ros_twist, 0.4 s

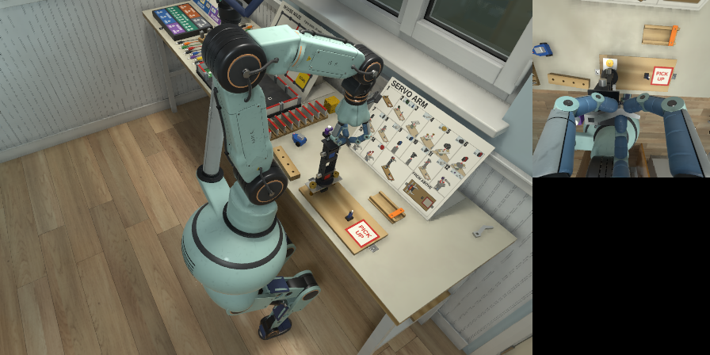R 246 3 1012, 4 -1 -100, -37 -93 -1, 11, tips 0 -14 132, 11 6 132, -13 7 132. Base. Camera -324 -592 1734, 30 59 -75, 90 -44 2

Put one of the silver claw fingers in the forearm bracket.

twist: {linear: {x: 0.001, y: -0.004, z: -0.035}, angular: {x: 0.03, y: 0.01, z: 0.02}}
gripper: {position: 0.000}
thumb: {thumb_x: 0.000, thumb_y: -0.002, thumb_z: 0.003}
index: {index_x: 0.005, index_y: 0.000, index_z: 0.004}
middle: {middle_x: -0.004, middle_y: 0.002, middle_z: 0.003}
cmd_vel: {linear: {x: 0.000, y: 0.000}, angular: {z: 0.000}}
